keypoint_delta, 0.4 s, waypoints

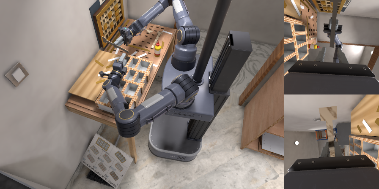R -177 806 934, -58 0 -81, 0 100 0, 17. L -119 808 814, 27 1 96, 0 -100 0, 40. Base. Camera 1879, -1 83 56, 100 2 0

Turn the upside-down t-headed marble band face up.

R539480562466590537480554539 L512457389529607492500595450 B500500500
